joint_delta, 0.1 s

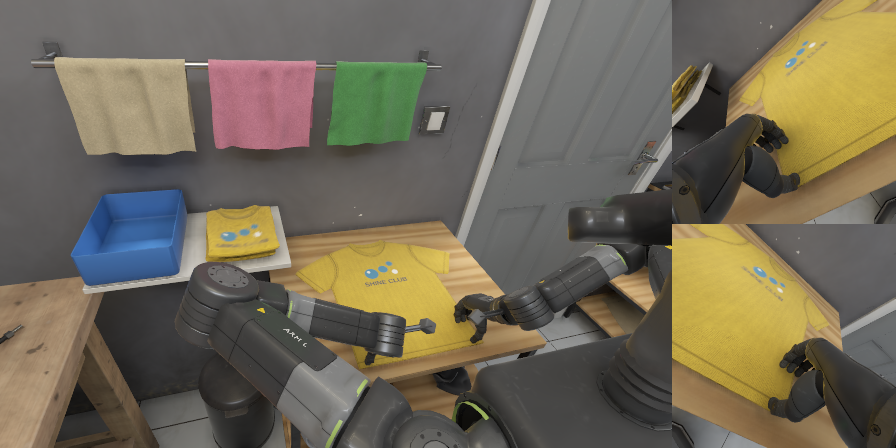R joints 104 42 -124 137 35 -75 110, 383 -139 16, 1 0 -100, 100 0 1, 48, tips 15 15 124, 21 78 125, 4 78 125, -12 77 122, -28 80 109. L joints 105 42 -125 137 34 -75 110, 383 142 16, 0 0 -100, -100 0 0, 48, tips 15 -15 124, 21 -78 125, 4 -78 125, -12 -78 122, -27 -80 109. Torso joints 234. Base. Camera -74 375 731, 78 -24 -58, -25 -97 6

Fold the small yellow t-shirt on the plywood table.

R493501496503481493507481t500504500i500495500m500496500r500495500l500496500 L494499498502489496506491t500495500i500505500m500505500r500505500l500504500 B500500500
